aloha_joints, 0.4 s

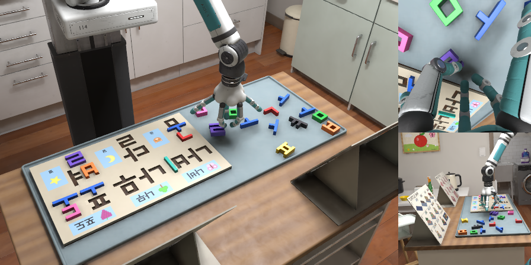R joints -31 53 92 -1 35 54, 547 295 871, 0 -1 -100, 93 -37 0, 27, tips 0 -22 147, 112 -37 129, 13 17 146, -13 18 147, -113 -36 129. Torso joints 785. Base. Camera 1432 -268 1698, -68 35 -65, 45 89 1
[-0.546, 0.925, 1.610, -0.010, 0.608, 0.934, 0.17, 0.000, -0.022, 0.147, 0.112, -0.037, 0.129, 0.013, 0.017, 0.146, -0.013, 0.018, 0.147, -0.113, -0.036, 0.129, 0.785, 0.000, 0.000, 0.000]

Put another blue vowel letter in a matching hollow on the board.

[-0.655, 1.028, 1.454, 0.003, 0.657, 0.695, 0.17, 0.000, -0.022, 0.146, 0.113, -0.036, 0.130, 0.013, 0.017, 0.146, -0.013, 0.018, 0.147, -0.112, -0.036, 0.130, 0.785, 0.000, 0.000, 0.000]
